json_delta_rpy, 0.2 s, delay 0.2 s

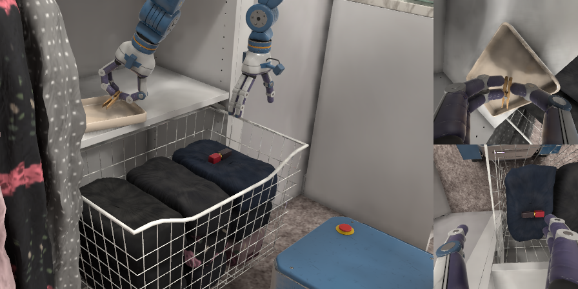R 522 -36 391, 0 0 -100, 0 100 0, 126, tips 0 -75 146, 12 74 147, -12 74 147. L 698 280 436, 42 20 -88, -78 -42 -47, 8, tips 0 15 130, 12 -10 131, -12 -10 131. Camera -292 1040 915, 59 -68 -44, -73 -68 6

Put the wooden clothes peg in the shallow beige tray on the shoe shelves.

{"left": {"position": {"x": 4.8, "y": 2.8, "z": -3.0}, "rotation": {"roll": -0.4, "pitch": -0.7, "yaw": 0.5}, "grip": 0.00}}
